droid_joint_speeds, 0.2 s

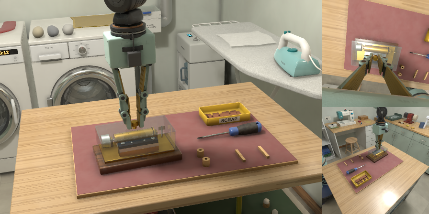R joints 40 38 101 0 41 45, 627 -501 130, 0 0 -100, -100 -8 0, 21. Torso joints 145. Camera 755 580 652, -17 -90 -41, -98 20 -3

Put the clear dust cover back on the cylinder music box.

[0.00, 0.03, 0.01, 0.00, -0.04, 0.00, 0.95, 0.000]
